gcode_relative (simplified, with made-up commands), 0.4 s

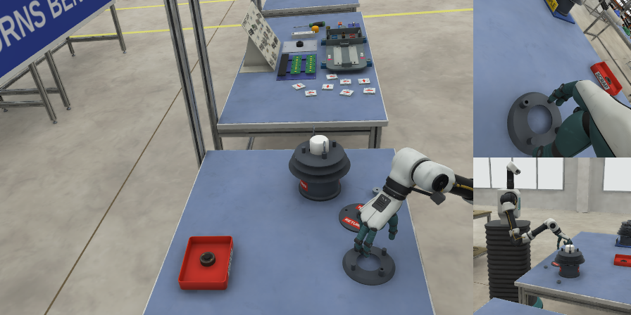R 480 -266 74, 0 0 -100, 95 32 0, 79, tips 15 0 124, 24 93 126, 7 94 126, -10 40 66, -21 39 59. Base. Camera 885 477 923, -8 -83 -56, -98 17 -12

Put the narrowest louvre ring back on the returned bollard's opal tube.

G91 G1 X0.0 Y0.0 Z0.0 A0.0 B0.0 C0.0 S88.7
M100 (index) -2.0 11.5 -1.9
M100 (middle) -2.2 11.8 -1.0
